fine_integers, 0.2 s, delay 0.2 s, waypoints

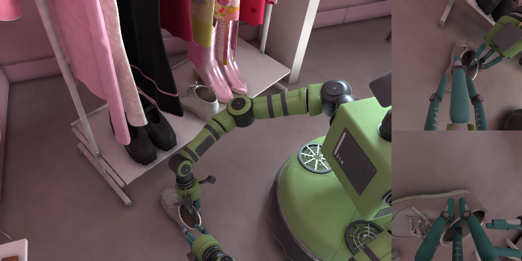R 550 -148 91, -14 33 -93, -67 66 34, 13. L 595 -63 133, 25 -83 -49, -33 -55 77, 48. Camera 713 443 1294, -17 -62 -77, -96 27 0
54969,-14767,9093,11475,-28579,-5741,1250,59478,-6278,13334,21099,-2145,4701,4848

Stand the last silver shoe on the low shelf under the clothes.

55017,-14917,9252,11897,-28439,-5666,4063,59475,-6290,13373,21073,-2148,4659,4848
